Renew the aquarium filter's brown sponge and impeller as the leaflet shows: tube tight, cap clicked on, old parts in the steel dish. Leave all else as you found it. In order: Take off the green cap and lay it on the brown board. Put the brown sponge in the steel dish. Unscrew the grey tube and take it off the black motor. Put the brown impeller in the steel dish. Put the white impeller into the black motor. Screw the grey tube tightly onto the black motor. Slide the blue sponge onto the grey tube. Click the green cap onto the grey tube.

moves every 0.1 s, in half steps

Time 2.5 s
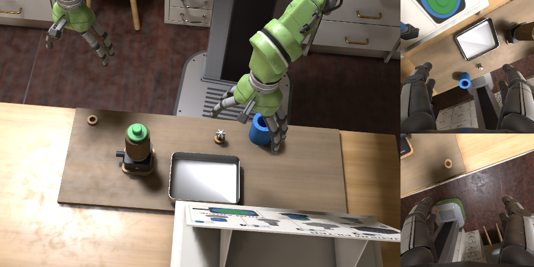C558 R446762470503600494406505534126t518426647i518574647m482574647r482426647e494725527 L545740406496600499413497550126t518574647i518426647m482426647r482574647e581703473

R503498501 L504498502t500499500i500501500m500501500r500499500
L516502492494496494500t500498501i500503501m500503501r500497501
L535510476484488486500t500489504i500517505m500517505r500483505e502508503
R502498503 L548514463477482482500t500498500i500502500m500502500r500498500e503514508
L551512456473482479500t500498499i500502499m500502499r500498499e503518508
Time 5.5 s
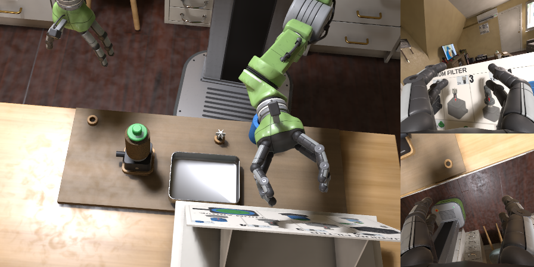C558 R446762470503600494406505534126t518426647i518574647m482574647r482426647e494725527 L558711356515493401406530484077t518547647i518453646m482453646r482547646e584738482

L448482511476532503500
L460488511483524503500
L481496507491512501500
hold
hold
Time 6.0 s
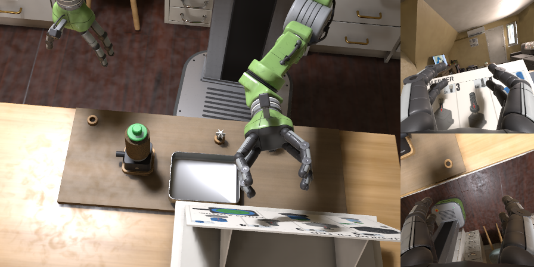C558 R446762470503600494406505534126t518426647i518574647m482574647r482426647e494725527 L550709357502483401404528493077t518547647i518453646m482453646r482547646e585741484

hold
hold
L506496501
L507496503
L508496505
hold
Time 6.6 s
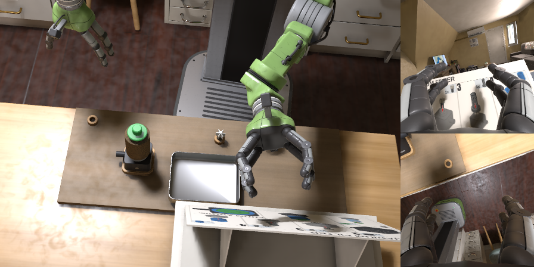C558 R446762470503600494406505534126t518426647i518574647m482574647r482426647e494725527 L551708358502483401404528494077t518547647i518453646m482453646r482547646e585741485

hold
hold
L482490516492512503500
L461484529483526503500
L449486535482532504500
R506496499498498501500t500503500i500498500m500498500r500502500 L443492533483534503500
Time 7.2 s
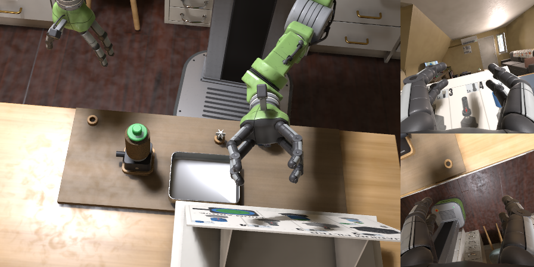C558 R446762470503600494406505534126t518426647i518574647m482574647r482426647e494725527 L544706362488475404403526505077t518547647i518453646m482453646r482547646e586745487

R521492477488488500500t500504501i500495502m500495502r500505502e501512494 L440502536487536501500
R535486454479478497500t500514504i500478505m500478505r500522505e502522492 L437512539491538501500
R544482442475472497500t500503500i500497500m500497500r500503500e503526489 L438518541494538499500
R545478441473470498500t500504499i500498498m500498498r500502498 L438522544499538498500
R547480442472470496500t500504497i500499496m500499496r500501496 L442530546502538496500
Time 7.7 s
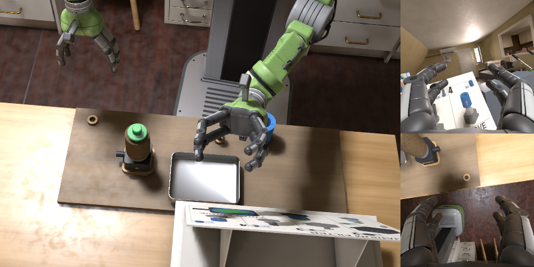C558 R454759458507597478402510514113t518434648i518564649m482564649r482436649e495729526 L526709372459469414410527534078t518547647i518453646m482453646r482547646e588746492

R545482444472472496500t500508499i500494498m500494498r500506498 L445538551505538497500
R544482442472472496500t500509499i500491499m500491499r500509499 L451546557508538495500
R544480439472472496500t500505501i500491501m500491501r500509501 L458552562512538493500
R544480439472470496500t500517501i500472500m500472500r500528500 L472556567515536490500
R544480439472470496500t500499500i500497500m500497500r500503500 L484560572517534489500
